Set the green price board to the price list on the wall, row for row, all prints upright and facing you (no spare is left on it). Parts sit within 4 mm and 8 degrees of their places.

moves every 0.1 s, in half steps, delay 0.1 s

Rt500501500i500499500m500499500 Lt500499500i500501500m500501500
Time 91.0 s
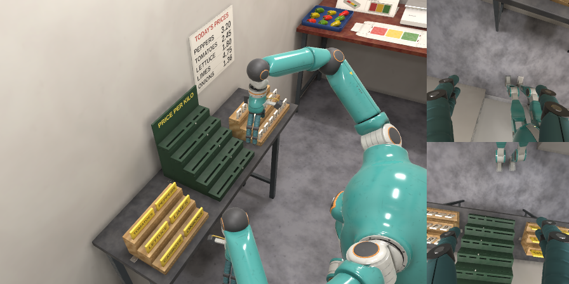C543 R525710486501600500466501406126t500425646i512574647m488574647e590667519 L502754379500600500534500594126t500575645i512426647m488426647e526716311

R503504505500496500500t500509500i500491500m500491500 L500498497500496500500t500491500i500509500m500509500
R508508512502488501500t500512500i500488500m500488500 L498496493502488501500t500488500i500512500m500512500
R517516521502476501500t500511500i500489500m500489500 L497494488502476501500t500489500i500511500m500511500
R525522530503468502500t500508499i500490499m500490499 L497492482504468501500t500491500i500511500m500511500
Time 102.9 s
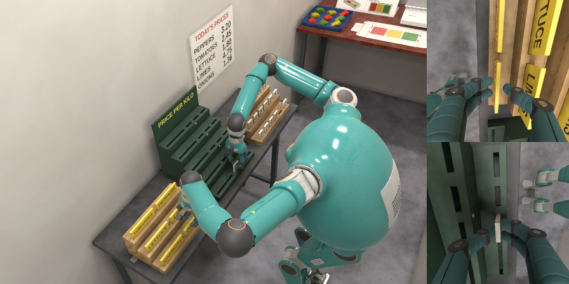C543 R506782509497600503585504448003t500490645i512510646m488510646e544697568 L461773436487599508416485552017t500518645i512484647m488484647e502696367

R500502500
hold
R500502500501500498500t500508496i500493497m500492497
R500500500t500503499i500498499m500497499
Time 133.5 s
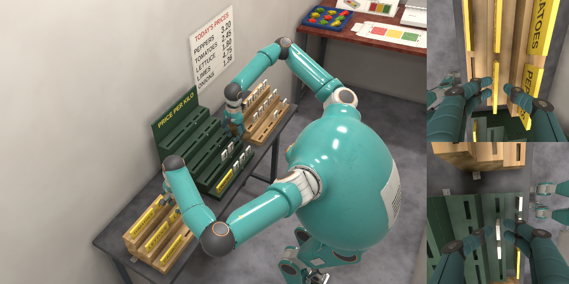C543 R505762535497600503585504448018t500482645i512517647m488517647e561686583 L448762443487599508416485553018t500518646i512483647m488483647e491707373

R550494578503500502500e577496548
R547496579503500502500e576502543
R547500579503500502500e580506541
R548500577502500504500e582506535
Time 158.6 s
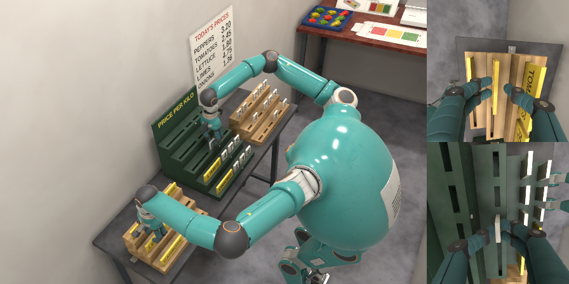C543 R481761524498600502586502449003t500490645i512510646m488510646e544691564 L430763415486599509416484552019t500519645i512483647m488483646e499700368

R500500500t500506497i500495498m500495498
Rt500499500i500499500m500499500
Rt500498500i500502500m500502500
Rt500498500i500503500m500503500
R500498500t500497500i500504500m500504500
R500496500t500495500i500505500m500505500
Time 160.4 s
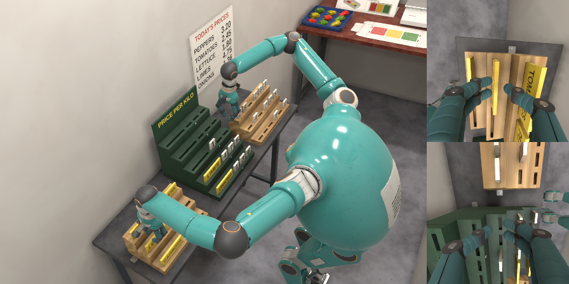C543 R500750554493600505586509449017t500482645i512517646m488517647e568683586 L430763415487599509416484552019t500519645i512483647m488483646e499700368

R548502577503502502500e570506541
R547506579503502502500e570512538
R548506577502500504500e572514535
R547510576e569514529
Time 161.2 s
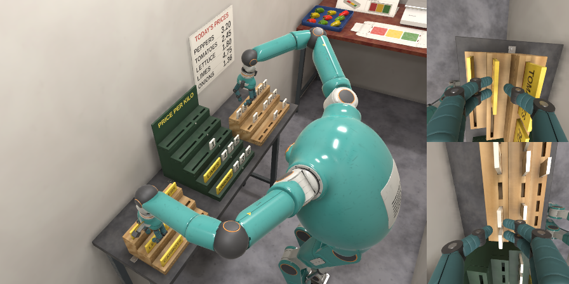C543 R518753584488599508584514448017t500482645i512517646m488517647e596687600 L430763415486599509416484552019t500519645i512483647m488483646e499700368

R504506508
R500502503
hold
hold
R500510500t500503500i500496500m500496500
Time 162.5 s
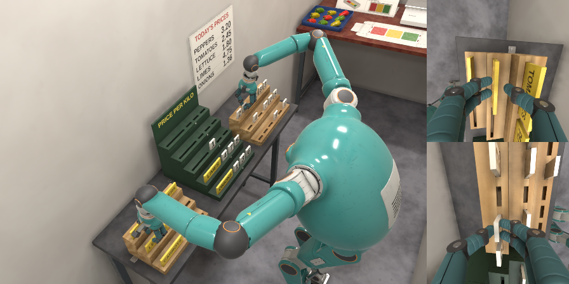C543 R519761586488599508584515449005t500487646i512510647m488510647e598691602 L430763415486599509416484552019t500519645i512483647m488483646e499700368

R500480500t500513494i500491496m500490496
R498466499m500491496
R498454499i500491496m500490496e503482492
R494440495498500499500e499474489
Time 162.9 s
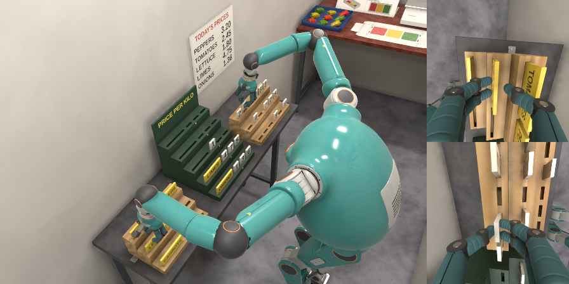C543 R519757585488599508584514448003t500489645i512510646m488509646e598690602 L430763415486599509416484552019t500519645i512483647m488483646e499700368

R491430485
R476432460498500496500
R462446439498500493500
R450464422e431472465
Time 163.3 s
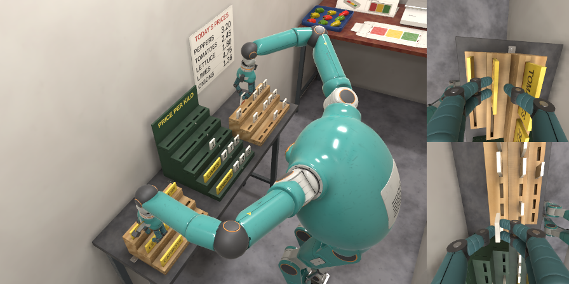C543 R517743581489599507585513448003t500489645i512510646m488509646e595684599 L430763415486599509416484553019t500519645i512483647m488483646e499700368

R445488415498500496500e423476459
R445504412498500496500e418484455
R445514412498500496500e418496455
R446524414498500496500e424502454
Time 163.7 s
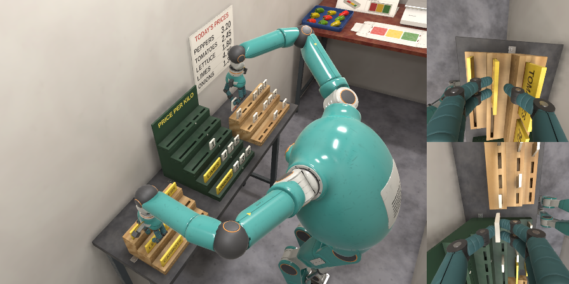C543 R505739564493600506585509448003t500489645i512510646m488509646e578679590 L430763415486599509416484552019t500519645i512483647m488483646e499700368

R446530414497500495500e423510452
R451536420e430510449
R457540429497500498500
R466540447497500498500
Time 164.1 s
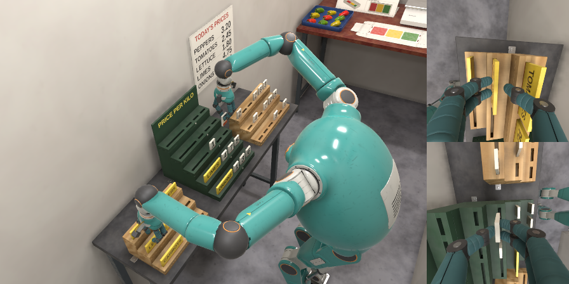C543 R494746545497600504585505448003t500489645i512510646m488509646e561681579 L430763415486599508416484552019t500519645i512483647m488483646e499700368

R476538463
R486528479
R495518491500500500500
R498508499
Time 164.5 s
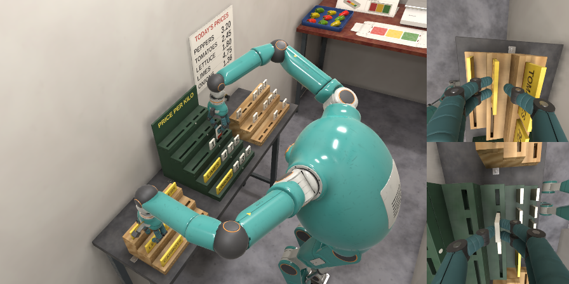C543 R488754536498600503585503448003t500489645i512510646m488509646e553685573 L430763415486599509416484552019t500519645i512483647m488483646e499700368

hold
R500500500
hold
R500502500
R500508500500498500500
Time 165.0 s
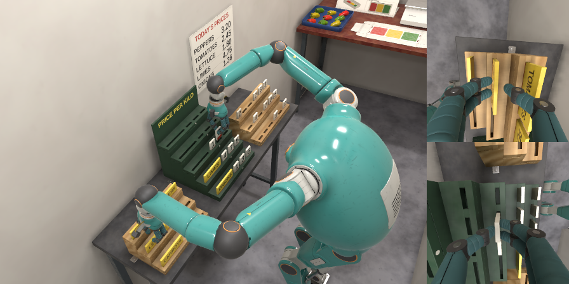C543 R488755536499600503585503448003t500489645i512510646m488509646e552686573 L430763415486599509416484552019t500519645i512483647m488483646e499700368

R500516500500496497500
R500522500
R500524500
R500522500e497502498
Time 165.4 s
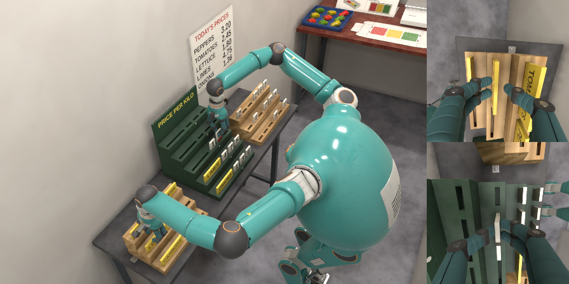C543 R488758536500600503586502449003t500489645i512510646m488509646e552688573 L430763415486599509416484552019t500519645i512483647m488483646e499700368

R500518500e497502498
R500510500
hold
hold
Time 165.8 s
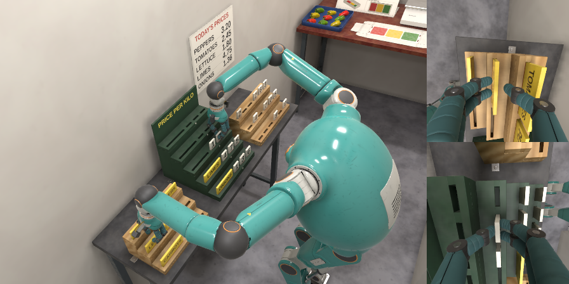C543 R488761536500600503586502449003t500489645i512510646m488509646e551688573 L430763415486599509416484552019t500519645i512483647m488483646e499700368

hold
R500500500t500506498i500495498m500495498
Rt500499500i500499500m500499500
Rt500498500i500502500m500502500
R500500500t500497500i500503500m500503500
R500498500t500497500i500504500m500504500
R500496500t500496500i500505500m500506500
R500484500
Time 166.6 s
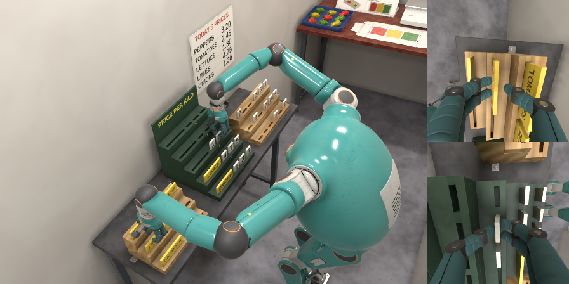C543 R488761536500600503586502449009t500486645i512512647m488512647e551688573 L430763415486599509416484552019t500519645i512483647m488483646e499700368

R503470502i500503500
R517464514502500501500t500499500
R535468530
R556482552500500503500t500499501e560480550
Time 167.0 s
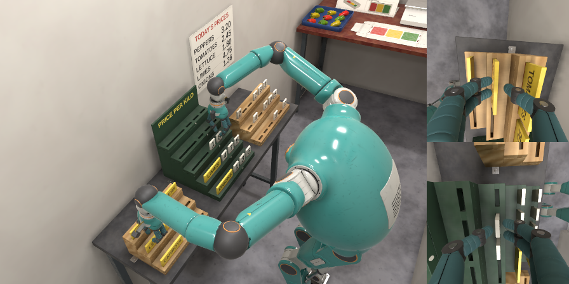C543 R490756537499600504586502449016t500483645i512516647m488517647e553686574 L430763415486599509416484552019t500519645i512483647m488483646e499700368

R572496567500500503500e578484562
R578504575500500503500e585492563
R581512578502500501500e589502561 L500504500498498499500
R578508575
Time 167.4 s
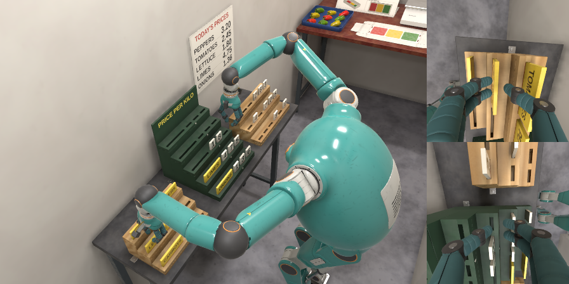C543 R504754550497600504586505449018t500482646i512517647m488517647e569683587 L430764415487599509416484553019t500519645i512483647m488483646e499700368

R578514575502500501500
R578516575502502501500
R578516575500502503500e601516534
R578516575500500503500e604518527
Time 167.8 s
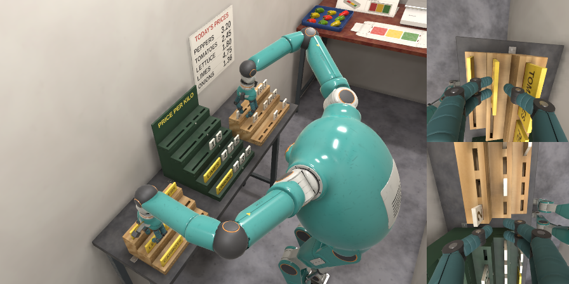C543 R521756567495600505586507449018t500482646i512517647m488517647e590686598 L430763415487599508416484552019t500519645i512483647m488483646e498700368

R577516574503500502500e603524521
R578520575e604526514
R578520575502500501500
R577520574500500503500
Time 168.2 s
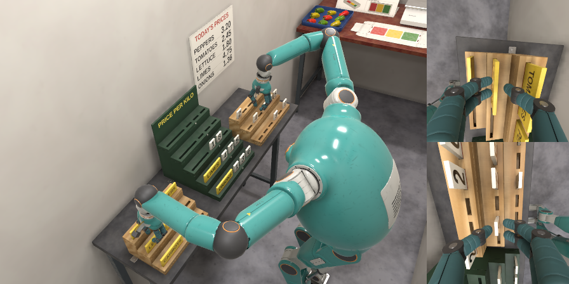C543 R538760583493600506585509449018t500482646i512517647m488517647e613691603 L430763415487599508416484552019t500519645i512483647m488483646e498700368

R577522574503500502500
R577526574503500502500
R575528573
R570530569502502501500
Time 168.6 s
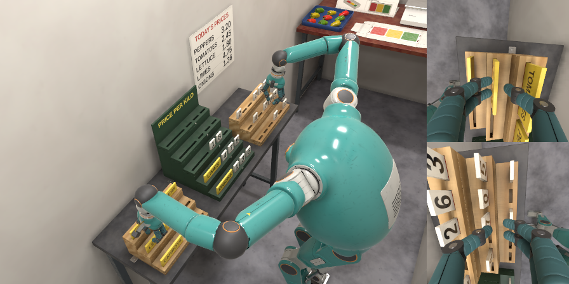C543 R555765600490599507585512449018t500482646i512517647m488517647e635698601 L430763415487599508416484552019t500519645i512483647m488483646e498700368

R564532561
R553530550502500501500
R538528538500500503500 L500500500
R523524523
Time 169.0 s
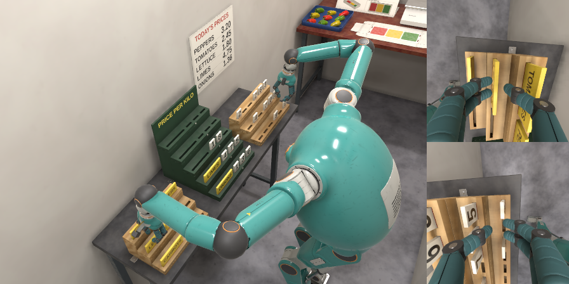C543 R569772613489599507585513449018t500482646i512517647m488517647e649702596 L430763415487599508416484552019t500519645i512483647m488483646e498700368

R513518513502500501500
hold
hold
hold
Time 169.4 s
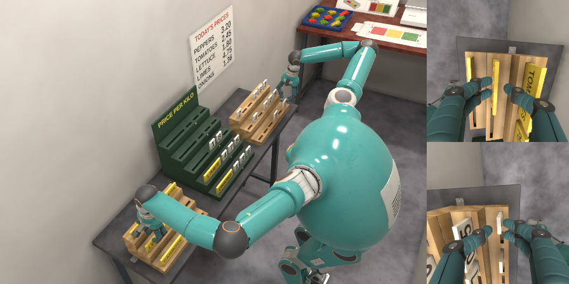C543 R572776616488599507585515449018t500482646i512517647m488517647e651703595 L430763415487599508416484552019t500519645i512483647m488483646e498700368

hold
hold
R500510500t500506500i500495500m500495500 L500510500500502500500t500496500i500506499m500505500
R497520500500502500500 L500520500502502501500
R497526500t500506500i500495500m500495500 L500526500i500506499
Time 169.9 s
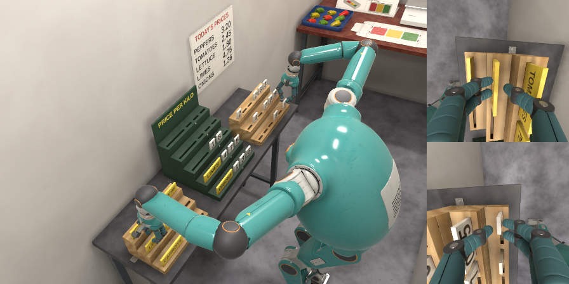C543 R572777616488599508585514449014t500484646i512515647m488515647e651703595 L430765415487599508416484553015t500517645i512485647m488484647e498700368

R500526500t500506500i500495500m500495500 L500524500t500496500i500505500m500505500
R502520501t500506500i500495500m500495500 L502518501t500496500i500504500m500505500
R500512500t500502499i500499500m500499500 L502512501i500504500m500505500
Rt500506497i500496498m500496498 L500506500t500501500i500499500m500502500
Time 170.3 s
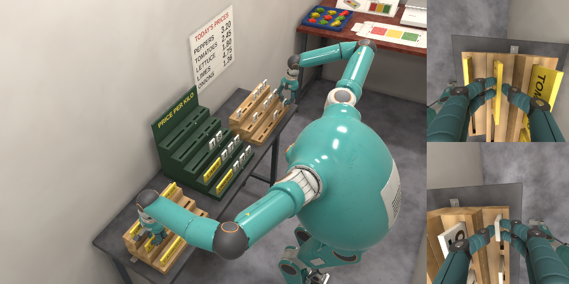C543 R572781616488599508584515448005t500489647i512511647m488511647e650702596 L430769415486599509416484552006t500513645i512490647m488490647e498701368

R500502500t500511494i500493496m500493496 L500502500t500496498i500503498m500503498
R500492500t500514493i500490495m500490495 L500492500t500491496i500507497m500506497
R500480500e507508498 L500478500t500487494i500510496m500508496
R500466500i500490496 L497464500
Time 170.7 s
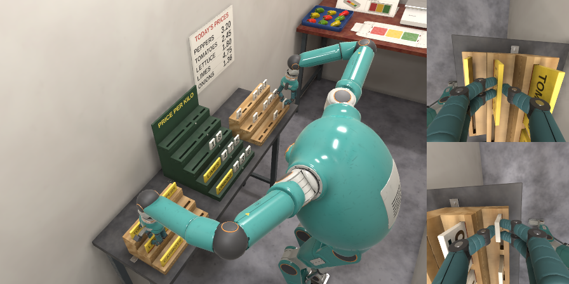C543 R572781616488599508584514448003t500490645i512511646m488511646e650702596 L430768415486599509416484553004t500512645i512491646m488491646e498701368

R498456499 L501456506500500500500m500508496
R490444490501500498500 L513456523500500497500t500489496
R481438479500500497500 L525460546t500490496m500509496
R464440461 L535468569500500497500
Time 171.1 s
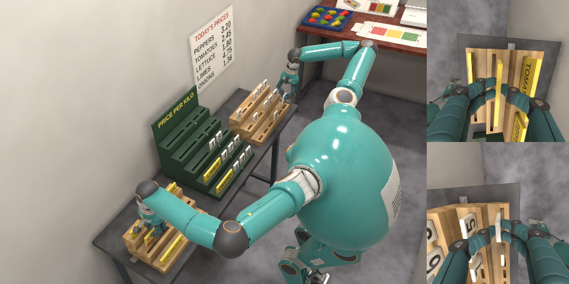C543 R571770615488599508584514448003t500491645i512511646m488511646e651703595 L432759418487599509416485552003t500511644i512491646m488490646e499700368

R448448446498500496500 L544474586499500494500
R439460439 L546480593499500494500
R434468435497500498500 L543482593499500494500e454532535
R433474434497500498500 L542484595501500493500e449530548
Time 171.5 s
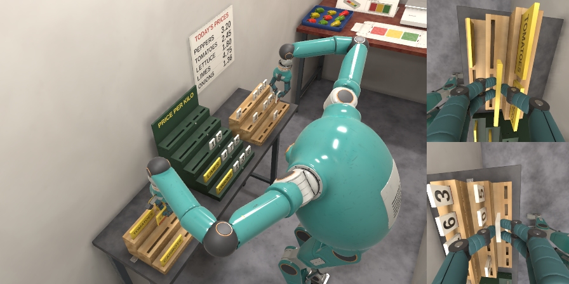C543 R559760603491599507585512448003t500491645i512511646m488511646e642700599 L441754437490599508416488553003t500511644i512491646m488491646e492705372

R433480434 L542486595
R432484435498498496500e414470511 L542492595499500494500
R430482434e409464504 L539488595499500494500
R427486434498500499500e404468498 L537492598501502493500
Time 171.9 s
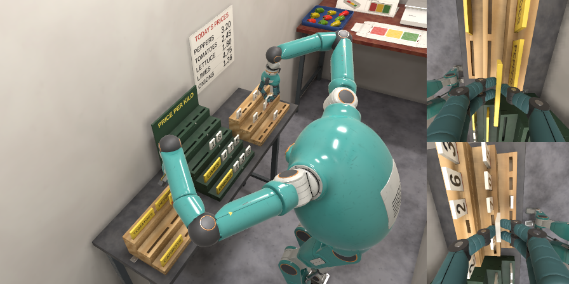C543 R545755589493600506585509448003t500491645i512511646m488511646e624693602 L450751457494600507415491553003t500511644i512491646m488491646e481712384

R429492435497500498500e408472493 L537492598
R429492438 L537494598499500494500
R427490437498500499500 L534494599501500493500e472496590
R426492439498500499500 L531500596e479490583
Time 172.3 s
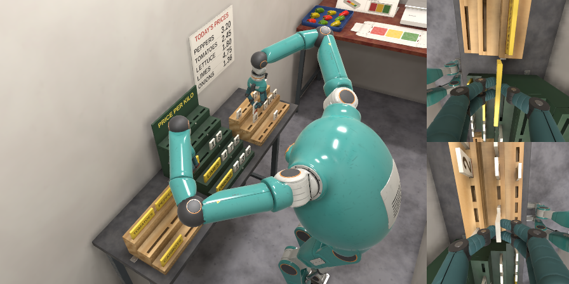C543 R529753574495600505585507448003t500491645i512511646m488511646e603687601 L458750479499600507415495553003t500511644i512491646m488491646e471716403

R425494437498500499500 L528502586501500496500e485496580
R425496440497500498500 L522508572e491496569
R425496440 L516508557500500497500e497488549
R425502440498500499500 L511510534e499492527
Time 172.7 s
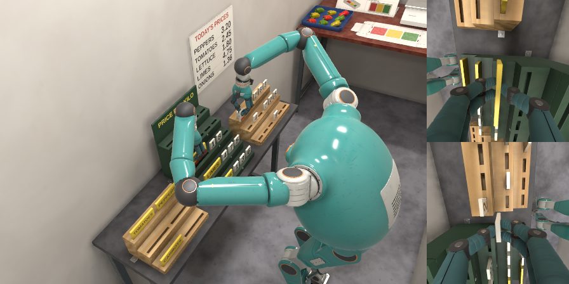C543 R512752561497600504585504448003t500491645i512511646m488511646e583684595 L464750497502600507415498553003t500511644i512491646m488491646e468715420

R427504444500500497500 L506510518501500498500e500498510
R439508454 Le500502500
R453508465500498500500
R471512479
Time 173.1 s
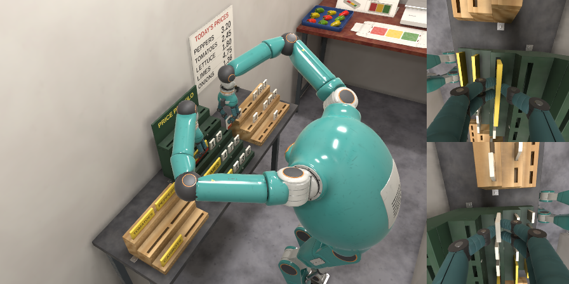C543 R498753550499600503585503448003t500491645i512511646m488511646e565684585 L465752500503600507415499553003t500511644i512491646m488491646e468713425

R485508490 L502500501
R494504495499500502500
hold
hold
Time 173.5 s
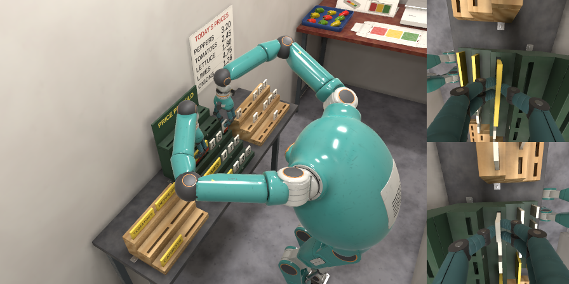C543 R495755547499600503586502449003t500491645i512511646m488511646e561686582 L465752500503600507415499553003t500511644i512491646m488491646e468714425

hold
R502502501 L501506498502498501500
R500504500 L500514497
R500506500 L500518497
R500506500502502501500 L500516497
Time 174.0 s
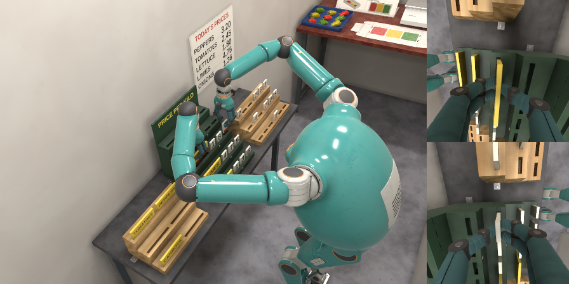C543 R495755547499600503586503449003t500491645i512511646m488511646e561686582 L465753500502600508415498552003t500511644i512491646m488491646e468714424

R500506500t500511495i500489496m500490496 L500510497
R500506500 L498508496499500502500
R500514500 L498510499498500503500
R500522500 L500514503495500503500
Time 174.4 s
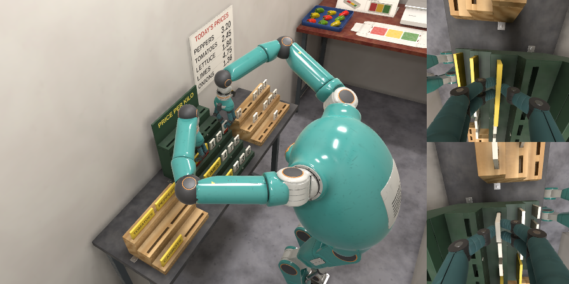C543 R495756547498600503585503448003t500491645i512511646m488511646e561686582 L465756499502600507415498552003t500511644i512491646m488491646e468716423

R500524500 L503514505492500504500
R500520500 L503512505492500507500
R500510500
R500504500
